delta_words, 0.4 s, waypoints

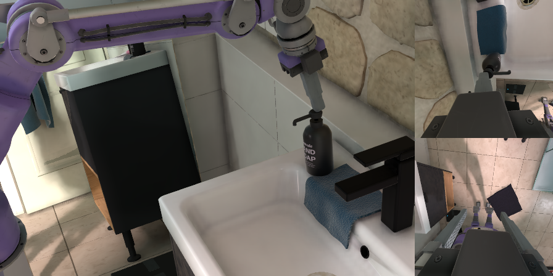R -476 355 352, 0 100 0, -92 0 -39, 80. L 154 587 1017, 24 97 9, -89 26 -38, 0. Camera 704, -6 53 84, 99 11 0

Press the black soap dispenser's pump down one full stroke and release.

R right 2 away 1 tipaway 0 L right 2 up 19 away 1 tipaway 0 open 1
